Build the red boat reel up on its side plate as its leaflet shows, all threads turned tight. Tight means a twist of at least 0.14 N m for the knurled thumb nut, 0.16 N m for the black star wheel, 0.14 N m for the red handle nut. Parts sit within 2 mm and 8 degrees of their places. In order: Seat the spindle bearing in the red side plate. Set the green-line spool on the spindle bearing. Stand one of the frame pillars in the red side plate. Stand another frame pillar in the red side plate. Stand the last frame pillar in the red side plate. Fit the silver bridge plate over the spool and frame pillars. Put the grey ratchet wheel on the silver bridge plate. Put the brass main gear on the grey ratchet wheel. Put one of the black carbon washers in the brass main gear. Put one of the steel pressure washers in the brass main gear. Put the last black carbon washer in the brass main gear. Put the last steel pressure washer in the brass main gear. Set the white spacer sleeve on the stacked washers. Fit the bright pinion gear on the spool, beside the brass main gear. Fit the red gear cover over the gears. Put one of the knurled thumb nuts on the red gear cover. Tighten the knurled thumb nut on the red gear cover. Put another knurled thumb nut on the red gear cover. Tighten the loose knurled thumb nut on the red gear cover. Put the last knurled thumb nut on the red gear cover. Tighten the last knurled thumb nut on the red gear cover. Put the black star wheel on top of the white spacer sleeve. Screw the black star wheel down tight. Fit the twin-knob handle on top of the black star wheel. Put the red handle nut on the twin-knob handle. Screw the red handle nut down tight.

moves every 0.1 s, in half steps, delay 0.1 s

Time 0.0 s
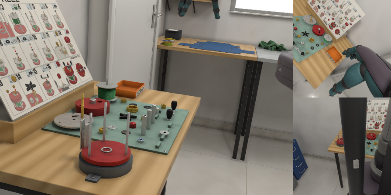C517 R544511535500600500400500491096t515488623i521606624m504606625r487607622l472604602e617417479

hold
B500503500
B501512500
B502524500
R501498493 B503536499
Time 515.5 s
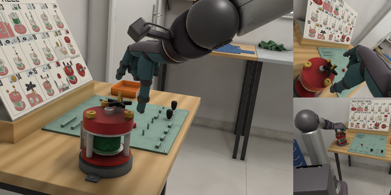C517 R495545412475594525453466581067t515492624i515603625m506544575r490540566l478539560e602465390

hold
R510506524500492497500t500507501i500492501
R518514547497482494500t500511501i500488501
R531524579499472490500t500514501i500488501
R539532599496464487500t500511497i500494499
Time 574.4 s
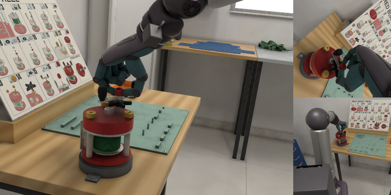C517 R491548412506597523404500527005t518533606i518561608m507543572r490540564l478539557e598466401

Rt502522487i505477485m500500497r500500497l501501498
Rm500500497l500501498
Rm500500497r500500497l500500498
Rm500500497r500500497l500500498
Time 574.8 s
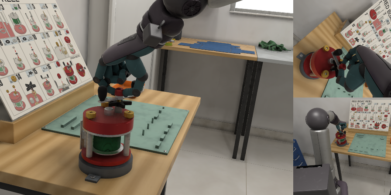C517 R491548412506597523404500527004t518534606i518561608m507543569r490540561l479540555e598466401

hold
R501500501500502500500m500500497r500501498l500501498
R501500501500514500500
R501500501500528500500
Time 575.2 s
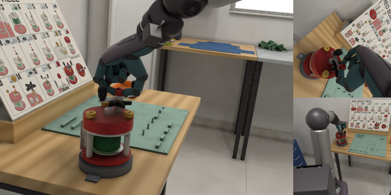C517 R491548412507597523404500527004t518534606i518561608m507544565r490540558l479541552e598466401

R501500501501540501500m500501498r499501499l500501499
R501500501501546501500
R503500500500548500500e468510490
R504500501500550500500t505522485m500501499r500501499
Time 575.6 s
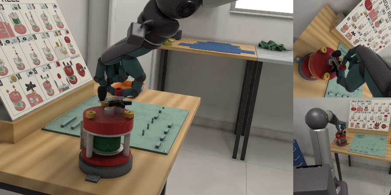C517 R491548412511597521411500546005t516533607i519561608m507544563r490541557l478542551e595467399

R504500501500550500500
R504500501500548500500
R504500501500540500500
R503500500500532500500
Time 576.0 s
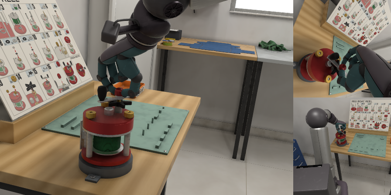C517 R491548412515597518425500566005t515534606i519561608m507545562r490542556l478542551e590468397

R503498500500524500500
R500498500500520500500
R501498501500518500500
R501496501500518500500
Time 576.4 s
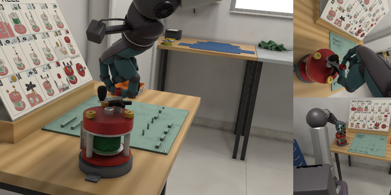C517 R491549412518597516435500576004t515534606i519560608m507545562r490542556l478542551e586470396

R503496500500518500500
R503496500500516500500
R503496500500516500500
R503496500500516500500
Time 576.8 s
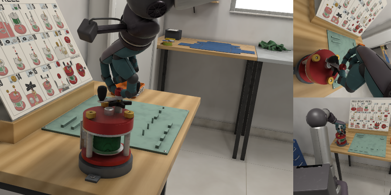C517 R491549412519597514441500581004t515534606i519560608m507545562r490542556l478542551e584471395

R501496501500518500500
R501496501500518500500
R501496501500518500500
R503496500500518500500
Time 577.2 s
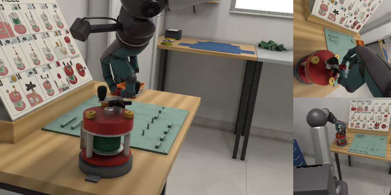C517 R491549412520597513448500586004t514534606i519560608m507545562r490542556l478542551e582472394

R503496500500518500500t508522486i504479486r500501499
R503496500500518500500
R503498500500518500500
R501498501500516500500
